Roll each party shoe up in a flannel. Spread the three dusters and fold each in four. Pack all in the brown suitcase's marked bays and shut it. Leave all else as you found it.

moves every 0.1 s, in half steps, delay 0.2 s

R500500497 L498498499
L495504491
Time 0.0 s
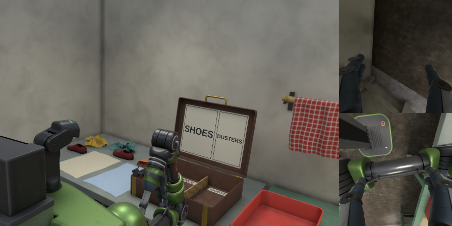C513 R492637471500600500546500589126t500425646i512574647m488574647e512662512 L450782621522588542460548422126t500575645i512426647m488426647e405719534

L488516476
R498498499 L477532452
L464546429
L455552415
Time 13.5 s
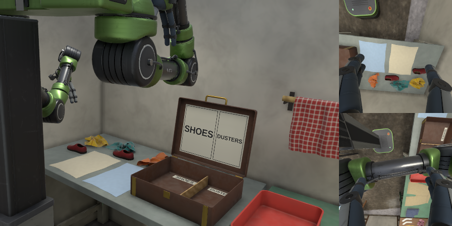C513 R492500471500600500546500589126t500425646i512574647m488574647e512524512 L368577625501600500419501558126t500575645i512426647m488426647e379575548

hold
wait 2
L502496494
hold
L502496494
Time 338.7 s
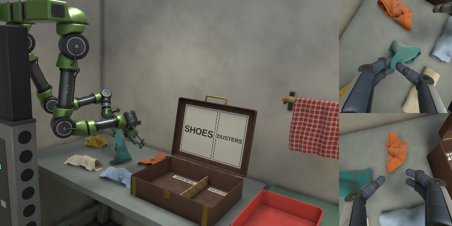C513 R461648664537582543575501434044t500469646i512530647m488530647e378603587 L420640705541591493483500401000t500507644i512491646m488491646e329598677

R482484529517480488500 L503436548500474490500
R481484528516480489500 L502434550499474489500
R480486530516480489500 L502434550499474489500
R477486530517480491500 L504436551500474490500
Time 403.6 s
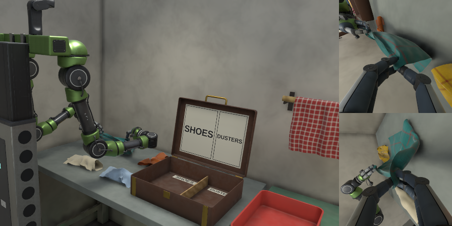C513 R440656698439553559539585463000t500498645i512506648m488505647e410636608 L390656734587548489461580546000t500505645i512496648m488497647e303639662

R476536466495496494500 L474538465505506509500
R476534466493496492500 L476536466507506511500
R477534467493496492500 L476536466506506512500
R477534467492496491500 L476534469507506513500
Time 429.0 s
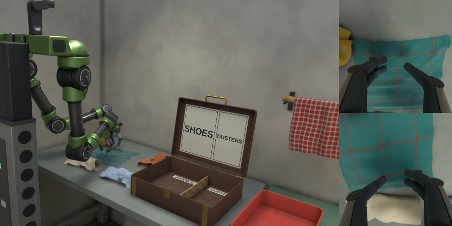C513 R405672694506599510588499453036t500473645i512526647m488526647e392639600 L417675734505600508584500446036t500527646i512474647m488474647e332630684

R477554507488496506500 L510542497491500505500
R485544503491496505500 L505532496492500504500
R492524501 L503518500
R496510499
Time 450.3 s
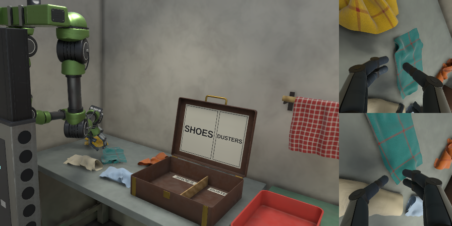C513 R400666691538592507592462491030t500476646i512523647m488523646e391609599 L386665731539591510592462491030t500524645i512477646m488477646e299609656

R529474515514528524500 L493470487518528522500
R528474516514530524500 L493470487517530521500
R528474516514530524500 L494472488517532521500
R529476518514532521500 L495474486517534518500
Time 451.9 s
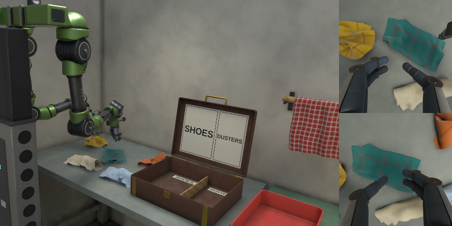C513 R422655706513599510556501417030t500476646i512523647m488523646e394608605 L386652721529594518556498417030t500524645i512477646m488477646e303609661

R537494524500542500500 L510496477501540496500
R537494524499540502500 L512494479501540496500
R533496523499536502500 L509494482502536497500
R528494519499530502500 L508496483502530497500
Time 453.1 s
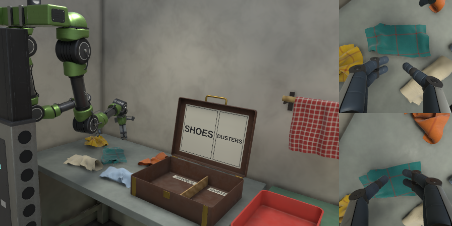C513 R434654714515599503516500401030t500476646i512523647m488523646e398606614 L389651715538592506516499401030t500524645i512477646m488477646e307608665

R499512484 L506502522498474503500
R501514483499498504500i500501500m500501500 L508502529496466505500
R500518480 L510504533496462505500
R500520480499498504500 L510502536498460506500
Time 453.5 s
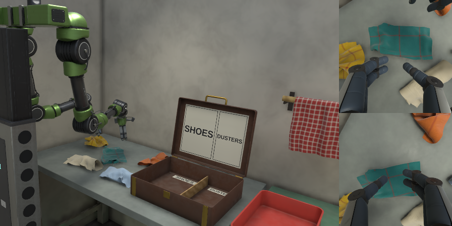C513 R433655712514599502517500401032t500474646i512524647m488524646e398606613 L390651717536593508525499403032t500525645i512476646m488477646e308608666

R500520480499498504500 L512502537498460506500
R500520480499496504500 L512502537498458506500
R502520478 L513502535496458505500
R500520477499498504500 L512504534496460505500
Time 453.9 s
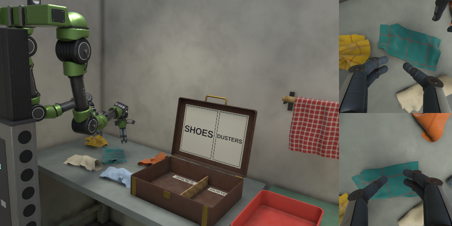C513 R434659709511599502518500402033t500474646i512524647m488524647e398607611 L392652724530594514548498412032t500525645i512476646m488477646e309608667

R502518478499498504500 L510502536496460505500
R500518480 L510502536496460505500
R500520480500498503500 L513504535496460505500
R499520479499498504500 L514508534496460505500
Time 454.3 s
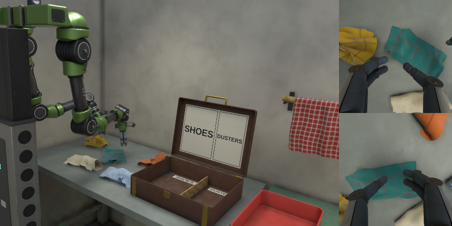C513 R434662706509600502519500402033t500474646i512524647m488524647e397607609 L394653731523596518568498426032t500525645i512476646m488477646e311608670

R500520480499498504500 L517510531496460505500
R500520480499498504500 L516514528495460504500
R499520482500498503500 L519518525494460505500
R499520482500498503500 L520522523492460504500
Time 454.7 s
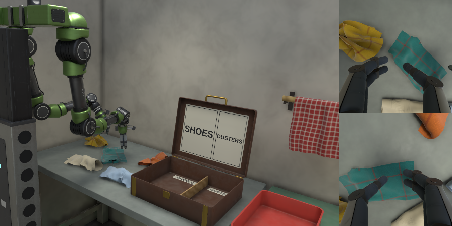C513 R434666702506600501521500402033t500474646i512524647m488524647e397608607 L397655737515597520583499445032t500525645i512476646m488477646e314607672

R501522483500498503500 L523524520490460503500
R501522483499498504500 L524528518492460501500
R499524484 L525530517490460500500
R498524486498498503500 L525532514490460500500
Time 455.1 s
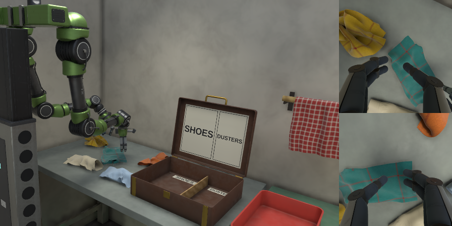C513 R434670699504600501522500402033t500474646i512524647m488524647e396608605 L400659741508598517594498467032t500525645i512476646m488477646e317606675

R499526489 L526532515490460500500
R499526489 L525532514490460503500
R499524492500500503500 L526532515490460503500
R498526493 L526532515490462500500
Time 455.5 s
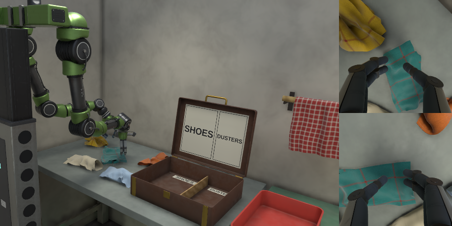C513 R434675697502600500523500403033t500474646i512524647m488524647e396608604 L405665744504599512600498491032t500525645i512476646m488477646e322604678

R498526493 L526538515490462500500
R496526495 L525544514490462500500
R496526495499500502500 L523556513490468500500
R498526496 L519564512490476500500
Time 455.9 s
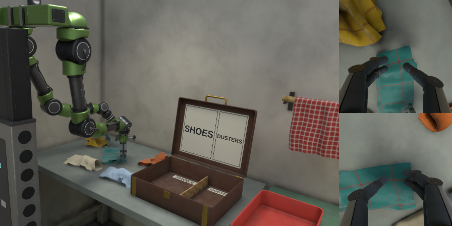C513 R434679696501600500523500403033t500474646i512524647m488524647e396608604 L409671747500600506599499514032t500525645i512476646m488477646e327602683

R498522496 L514562508
R498516496 L506548505496494499500
R498508496 L503528500
hold
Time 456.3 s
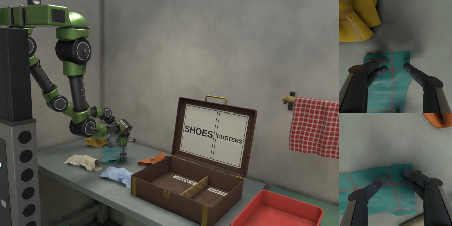C513 R434684696500600500523500403033t500474646i512524647m488524647e397608605 L413682749499600501596501527032t500525645i512476646m488477646e334597688

L498502499
hold
hold
R500500500
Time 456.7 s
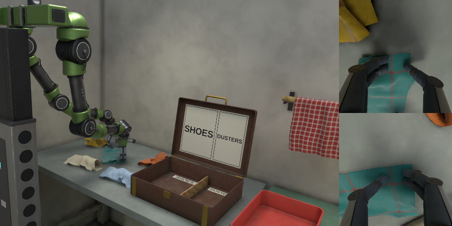C513 R434685695500600500523500403033t500474646i512524647m488524646e397608605 L413685749500600500596500528032t500525645i512476646m488477646e336596690

hold
Rt500501500
R498500499 L498502499
R498504499 L500504497
R498506499 L498508499
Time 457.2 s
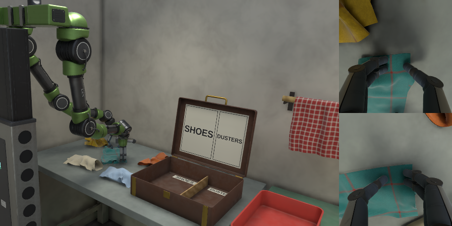C513 R434685696500600500523500403033t500475646i512524647m488524646e397608605 L413685749500600500596500528032t500525645i512476646m488477646e336596690

R498508499 L498508499m500499501
Rm500499500 L497510498
R498506499i500499500
hold
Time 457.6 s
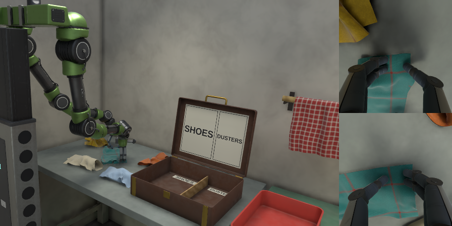C513 R434685696500600500523500403032t500475646i512524647m488524646e397608605 L413685749500600500596500528032t500525645i512476646m488476646e337595691

Rm500499501 L497508498
R498504499t500499499 Lt500501501
Li500500501
Lm500499502
Rm500500501 L497508498
Rt500500501
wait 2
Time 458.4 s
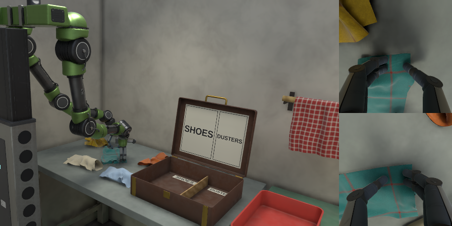C513 R434685695500600499523499403032t500474645i512523646m488523646e397608606 L413685749500600500596500528032t500525646i512476647m488476647e337595691

R498504499502500501500 Lt500501500
Rt500505500i500495500m500495500 L495508496t500494500i500506500m500505501
R499504502 L492508497m500505500
R498504506t500505500 L491506495i500506500m500506500
R498504509t500505500i500495500m500495500 L491506495t500494500i500506500m500506500
R498504509t500505500i500495500 L491506495t500494500i500506500m500505500
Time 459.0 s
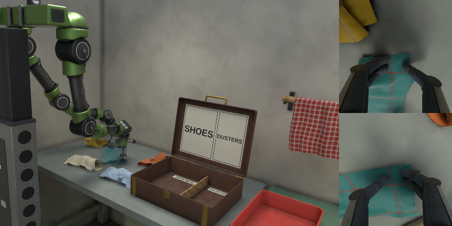C513 R434685696500600500523500403026t500477646i512521647m488521646e397608606 L413685749500600500596500528026t500522646i512479647m488479647e337595691

R498504509t500505500m500496500 L491506495t500494500i500506500m500505500
R497504508t500505500i500495500m500496500 L489506494t500494500i500506500m500504501
R498504506t500505500i500495500m500496500 L489506494t500494500i500506500m500504501
R498504506t500505500i500495500m500496500 L489508494t500494500i500506500m500504501
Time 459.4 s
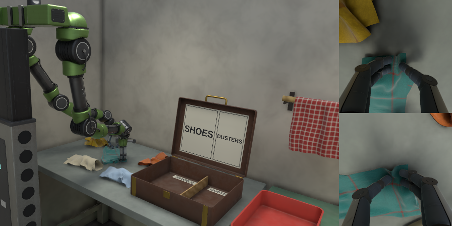C513 R434685697500600500523500403017t500483646i512516646m488517646e398608607 L412685749500600500596500528013t500515646i512486647m488485646e336596690

R499504507t500505500i500495500m500496501 L491508495t500494500i500506500m500505500
R499506507t500505500i500495500 L491506495t500494500i500506500m500505500
R499506507t500505500i500495500m500496500 L488508496t500499499i500507499m500505500
R498504506t500505500i500495500m500496500 Li500508499m500506500
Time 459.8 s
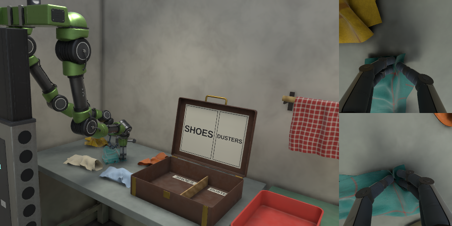C513 R433685699500600500523500403006t500488645i512510646m488513646e398607608 L411685748500600500596500528002t500510646i512491647m488489647e335597689

Rt500505500i500495500m500495500 Li500504498m500507499
R499506502t500501500i500494500 L492508497i500502499m500506500
Ri500498499m500494500 Lt500494498i500504498m500503499
R500506500m500494500 Lt500489496i500509497m500505497
